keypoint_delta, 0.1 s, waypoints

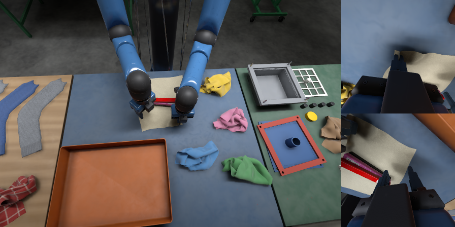R -77 636 275, 0 100 -1, -68 0 -74, 52. L 83 691 260, 0 100 0, -100 0 -7, 2. Base. Camera 704, 5 92 39, 100 -6 0

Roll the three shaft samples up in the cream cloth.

R499497514490500510509501495 L500501499505501501496501501 B500500500
